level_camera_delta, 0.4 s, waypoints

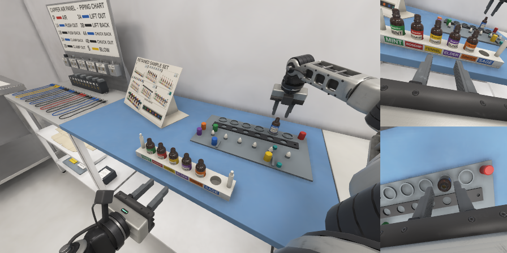R 385 310 578, 12 97 23, 88 0 -47, 38. L -92 378 264, 49 17 86, 87 0 -49, 41. Base. Camera 422, 0 55 84, 100 0 0

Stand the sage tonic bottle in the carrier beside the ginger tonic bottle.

R498507501500500500500 L500500500 B500500500
